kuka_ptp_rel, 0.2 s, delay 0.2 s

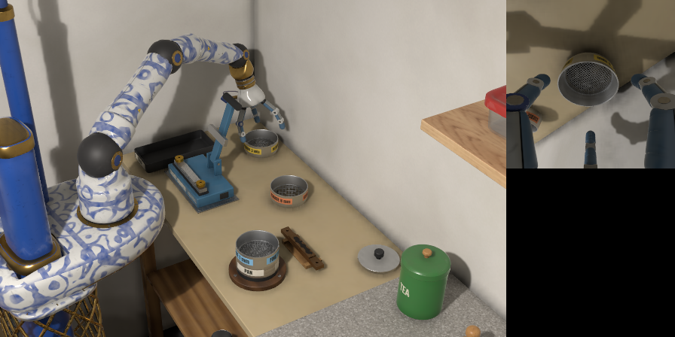R joints -24 60 -14 57 -6 59 20, 682 119 81, 15 -26 -95, 99 3 15, 131, tips 0 -74 147, 64 37 147, -64 37 147. Torso joints 586. Base. Camera -648 -1474 1333, 52 64 -56, 77 -64 -1

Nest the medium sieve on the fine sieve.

PTP_REL {A1 0.11, A2 1.22, A3 -0.08, A4 0.83, A5 0.08, A6 -1.87, A7 0.74}
GRIP(130.6)
